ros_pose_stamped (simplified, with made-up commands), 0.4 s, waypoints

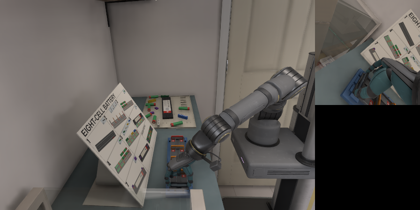R 461 372 904, 0 0 -100, 100 0 0, 34, tips 13 7 105, 13 68 106, 5 38 53. Base. Camera 461 853 1389, 9 -91 -41, -100 -8 -6
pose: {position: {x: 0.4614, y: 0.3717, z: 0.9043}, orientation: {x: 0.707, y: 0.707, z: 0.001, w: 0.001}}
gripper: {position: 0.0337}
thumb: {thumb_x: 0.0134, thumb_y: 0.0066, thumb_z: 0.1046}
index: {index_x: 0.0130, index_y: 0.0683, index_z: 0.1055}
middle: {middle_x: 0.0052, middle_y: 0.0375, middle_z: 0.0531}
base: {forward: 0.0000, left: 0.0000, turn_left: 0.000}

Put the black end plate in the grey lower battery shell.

pose: {position: {x: 0.4612, y: 0.3716, z: 0.8970}, orientation: {x: 0.707, y: 0.707, z: 0.001, w: 0.001}}
gripper: {position: 0.0188}
thumb: {thumb_x: 0.0143, thumb_y: 0.0193, thumb_z: 0.1038}
index: {index_x: 0.0138, index_y: 0.0565, index_z: 0.1042}
middle: {middle_x: 0.0052, middle_y: 0.0371, middle_z: 0.0534}
